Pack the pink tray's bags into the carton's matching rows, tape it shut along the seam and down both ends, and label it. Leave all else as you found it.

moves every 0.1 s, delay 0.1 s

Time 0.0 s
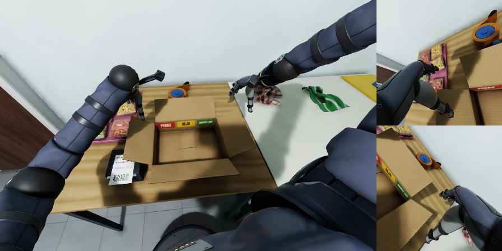C550 R549599370500600500455500589096t515488623i521606624m504606625r487607622l472604602e583491302 L445602362500600500545500411096t515512623i521394624m504394625r487393622l472396602e411583279 E473549

hold
R500497500 L500497500
R500490500e500490500 L500490500e500491500
R500482500e501482501 L500482499e500482500
R500479499e501479501 L500479499e500479499
R500484499e501484501 L500484499e500483499
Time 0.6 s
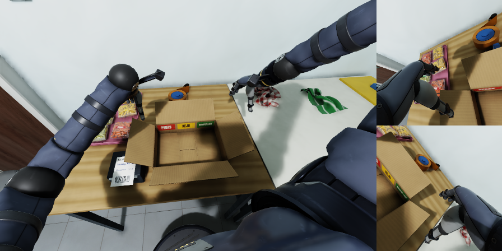C550 R550599370500600500455500589096t515488623i521606624m504606625r487607622l472604602e583492301 L445601362500600500545500411096t515512623i521394624m504394625r487393622l472396602e411584279 E473549

R500492500e500491501 L500492500
hold
hold
hold
hold
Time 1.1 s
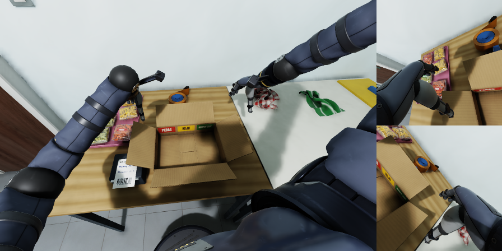C550 R550600370500600500455500589096t515488623i521606624m504606625r487607622l472604602e583492302 L445602362500600500545500411096t515512623i521394624m504394625r487393622l472396602e411583278 E473549

hold
B505500493
B517500477
R500500501 L501501502 B530499458
B540498444
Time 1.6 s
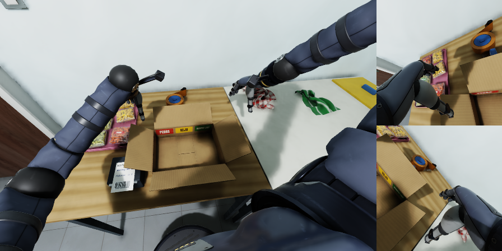C549 R549599371500600501455499589096t515488623i521606624m504606625r487607622l472604602e582492303 L445601362500600501545501411096t515512623i521394624m504394625r487393622l472396602e411583277 E473549

R501503504 B546497438
B547497438
B542498444
L501498498 B533499456
B521499471
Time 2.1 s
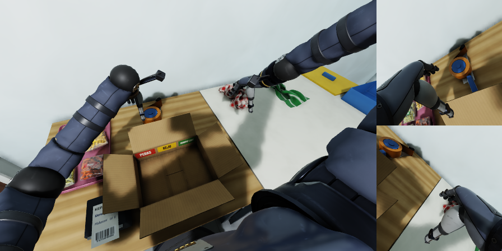C550 R550600370500600500455500589096t515488623i521606624m504606625r487607622l472604602e583491300 L445602362500600500545500411096t515512623i521394624m504394625r487393622l472396602e411583275 E473549

L499498497
R499498497
L499498496
hold
L499501501
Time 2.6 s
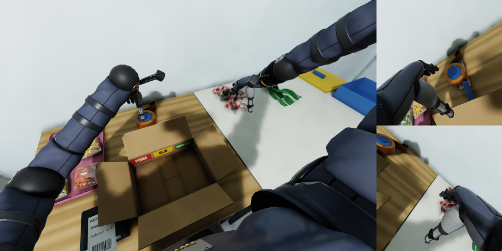C549 R549599370500600500455500589096t515488623i521606624m504606625r487607622l472604602e583492302 L445601362500600500545500411096t515512623i521394624m504394625r487393622l472396602e411583280 E473549

hold
hold
hold
hold
hold
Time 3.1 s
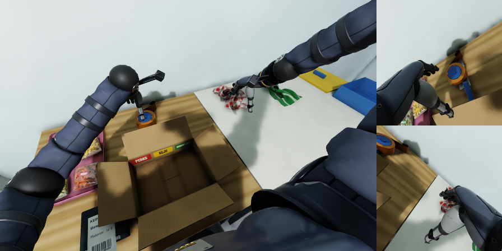C550 R549599370500600500455500589096t515488623i521606624m504606625r487607622l472604602e583491302 L445602362500600500545500411096t515512623i521394624m504394625r487393622l472396602e411583279 E473549

hold
E512504
E538512
E571523
E598531
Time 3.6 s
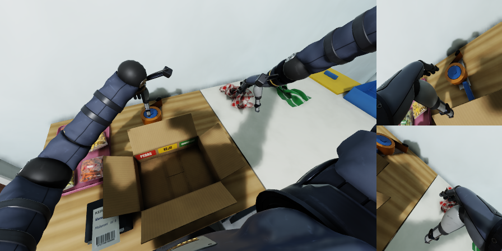C551 R561599366500600500462500593096t515488623i521606624m504606625r487607622l472604602e588491295 L455601366500600500538500407096t515512623i521394624m504394625r487393622l472396602e415583286 E478551

E608534
E598531
E568522
hold
hold
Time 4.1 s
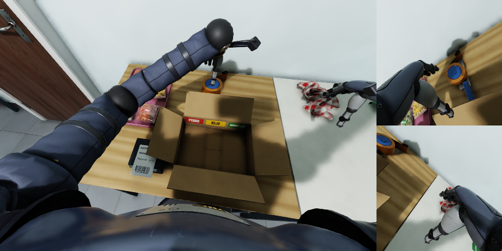C560 R615596322500600500509500600096t515488623i521606624m504606625r487607622l472604602e607488247 L522598371500600500491500400096t515512623i521394624m504394625r487393622l472396602e450580319 E505559

hold
hold
hold
hold
L488500499
L475501497501500500500
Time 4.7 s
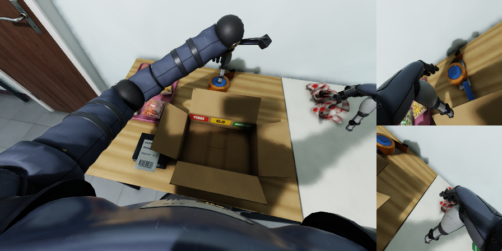C560 R618596319500600500512500599096t515488623i521606624m504606625r487607622l472604602e608488244 L526598370500600500488500401096t515512623i521394624m504394625r487393622l472396602e452580320 E507560

L460502496502499500500e459507500
L450502495503499499500e446502500
L444503495503499500500e442504495
L443504494503500500500e444507489
L443503494502500500500
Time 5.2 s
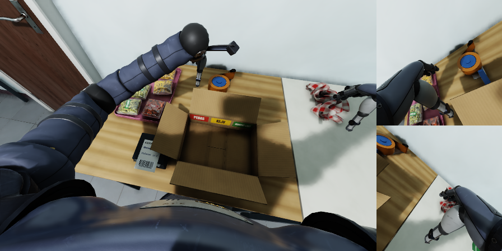C560 R618596319500600500512500599096t515488623i521606624m504606625r487607622l472604602e608488244 L502599368500600505489505401096t515512623i521394624m504394625r487393622l472396602e431583319 E507560

L443503494502499500500
L443502494503499500500
L443503494503500500500
L443503494503500500500
L443503494503499500500
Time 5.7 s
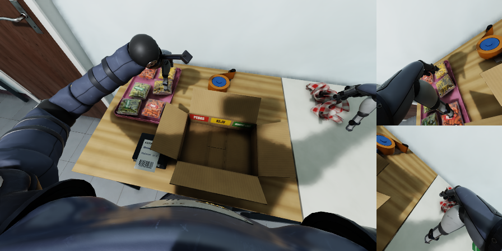C560 R618596319500600500512500599096t515488623i521606624m504606625r487607622l472604602e608488244 L472601365501599511490511401096t515512623i521394624m504394625r487393622l472396602e402585308 E507560

L443503494502499500500
L444504495502499500500
L445508495503499500500
L447515495
L453524495502500500500
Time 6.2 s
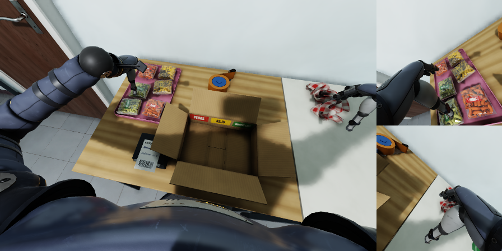C560 R618596319500600500512500599096t515488623i521606624m504606625r487607622l472604602e608488244 L442604362501599516491516402096t515512623i521394624m504394625r487393622l472396602e377580288 E507560

L461531496
L474530497
L485523499
L494513500
hold
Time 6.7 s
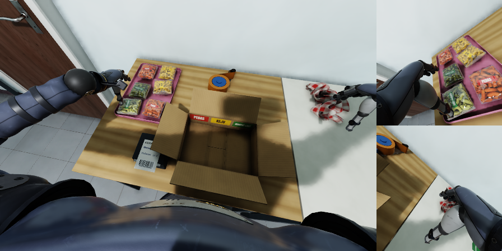C560 R618596319500600500512500599096t515488623i521606624m504606625r487607622l472604602e608488244 L427618361501599517491517402096t515512623i521394624m504394625r487393622l472396602e366573272 E507560

hold
hold
L499510500t500496501i500502501m500501500r500504500l500502501
L499521500t500482504i500509503m500505501
L498532499500501499500t500492502i500505501m500504500
L498537500t500503499i500499500m500502500
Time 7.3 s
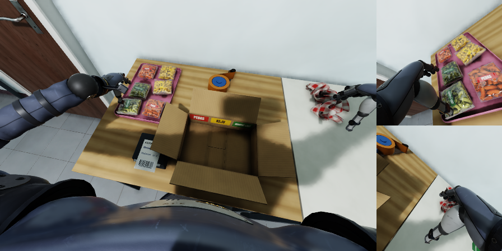C560 R618596319500600500512500599096t515488623i521606624m504606625r487607622l472604602e608488244 L426622361501599517491517402095t515506625i521398625m504395626r488397622l472397603e366574272 E507560

L499536500i500496499
L500531500
L500525500
L500520500
L500511500
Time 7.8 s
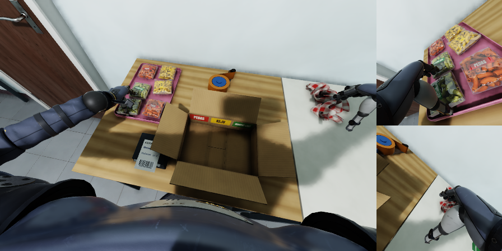C560 R618596319500600500512500599096t515488623i521606624m504606625r487607622l472604602e608488244 L426639361502599517490517402096t515509624i521397625m504398626r488397622l472398603e369581270 E507560

hold
hold
hold
Lt502497501i500503500m500504500r500504500l500501501
Lt501497501i500511500m500511500r500512500l500507503
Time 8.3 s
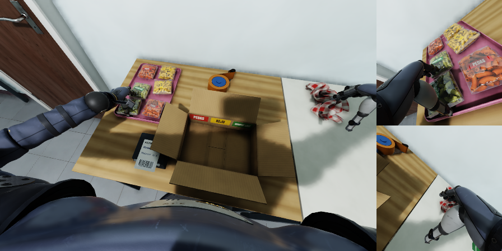C560 R618596319500600500512500599096t515488623i521606624m504606625r487607622l472604602e607488244 L426640361502599516490516402096t514509623i521397625m504398626r488397622l472398603e369582271 E507560

Li500512500m500511500r500512500
L498509499t501497501i500504500m500499500r500504500l500505503
Lt501490502m500498500r500501500l500504502
Lt501487502i500500501m500499500r500501500
L498507499
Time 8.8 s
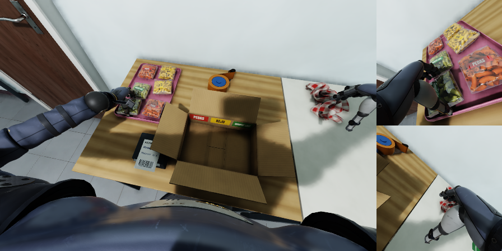C560 R618596319500600500512500599096t515488623i521606624m504606625r487607622l472604602e607488244 L426640361502599516490516402088t514508624i521407626m504404626r488408622l472405607e369582271 E507560

L498498501i500501500m500502500
L499486502
L500469503
L500457500t500497500
L501449498501501500500l500501500
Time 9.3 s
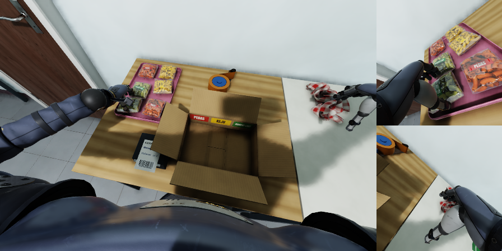C561 R618596319500600500512500599096t515488623i521606624m504606625r487607622l472604602e608488243 L426634361502599516490516402074t515496626i521408626m504406626r488409622l472408608e368579270 E507560

L502457499t500503499i500502500m500505500r500502500l500502501
L501478500t500502499
Li500503500
Lt500499499
L500500500t500502500i500498500
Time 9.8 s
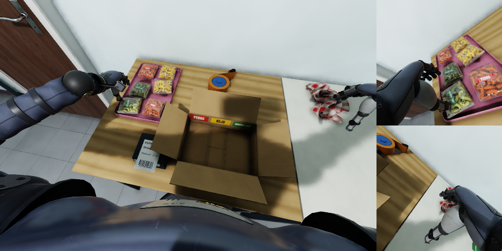C560 R618596319500600500512500599096t515488623i521606624m504606625r487607622l472604602e608488243 L426618361502598517490517402072t515497625i521410626m504411626r488411622l472409609e365572271 E507560

Lt500496500i500501500m500502500
Lt500506500i500493500m500492500r500492500l500493497
Lt500512499i500491500m500486499r500486500l500489495
hold
Li500494499
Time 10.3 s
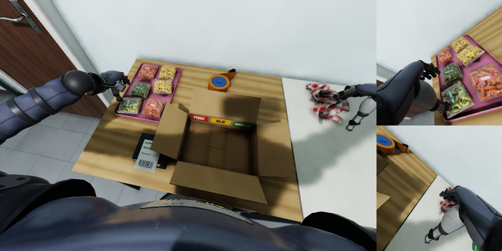C560 R618596319500600500512500599096t515488623i521606624m504606625r487607622l472604602e608488244 L426618361502598517490517402084t515502625i521404626m504404626r488403622l472405607e365572271 E507560

Lm500498500
hold
L500502500499500500500
L499510501496499500500
L498518503493498501500
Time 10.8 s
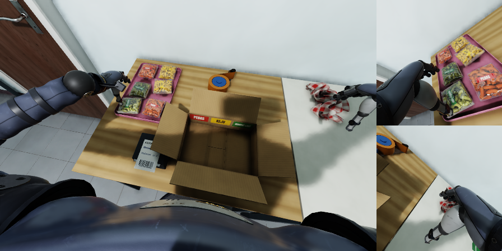C560 R618596319500600500512500599096t515488623i521606624m504606625r487607622l472604602e608488244 L426619361502599516490516402096t515509624i521398625m504398625r488397622l472400605e365573271 E507560

L498523504492498501500
L499525504492498501500
L498526503493499501500
L499525502495499501500
L499524501497499500500
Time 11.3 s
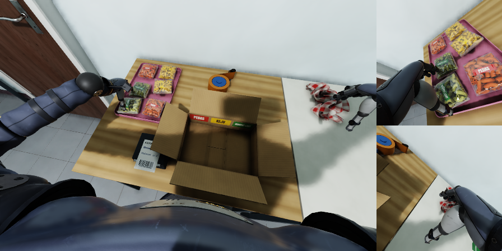C560 R618596319500600500512500599096t515488623i521606624m504606625r487607622l472604602e608488243 L425631362500600502493502400096t515509624i521398625m504398625r488397622l472400605e369579275 E507560

L500523500498500500500
L500520500
L500516500
L500509500
hold
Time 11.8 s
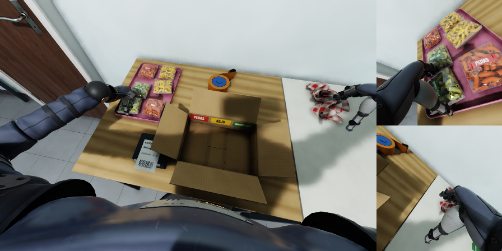C560 R618596319500600500512500599096t515488623i521606624m504606625r487607622l472604602e608488244 L425642362500600500493500400096t515509624i521398625m504398625r488397622l472400605e372584276 E507560

hold
hold
hold
Lt501499500
hold
hold
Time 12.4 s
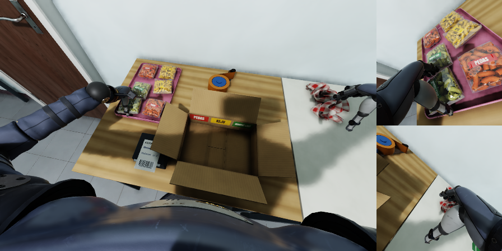C560 R618596319500600500512500599096t515488623i521606624m504606625r487607622l472604602e608488244 L425642362500600500493500400096t515508624i521398625m504398625r488397622l472400605e372584276 E507560

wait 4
Li500501500
Li500502500
Li500503501
Li500503501
Li500504501
Li500501501
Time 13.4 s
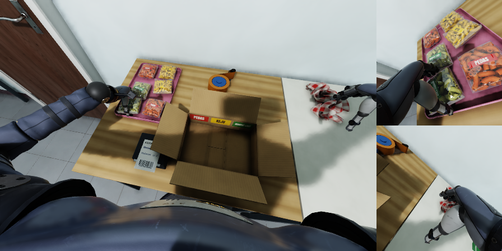C560 R618596319500600500512500599096t515488623i521606624m504606625r487607622l472604602e608488244 L425642362500600500493500400095t515508624i521400626m504398625r488397622l472400605e372584276 E507560

Li500497499
Lt499501500i500496499
hold
Lt500492501i500505500m500506500r500505500l500505502
Lt500486501i500513500m500513500r500512500l500509504
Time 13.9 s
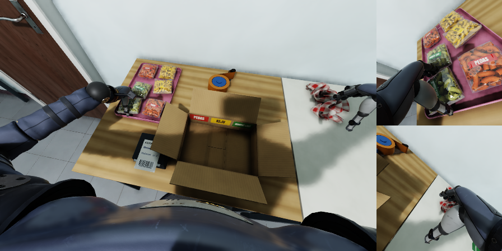C560 R618596319500600500512500599096t515488623i521606624m504606625r487607622l472604602e608488244 L425642362500600500493500400096t515509624i521398625m504398625r488397622l472400605e372584276 E507560

Lm500513500r500512500l500505502
Lt500496500i500499500m500501500r500506500l500501500
Lt500491500i500502500m500501500r500506500l500503501
Lt500491500i500504500m500502500
L500497500l499501500
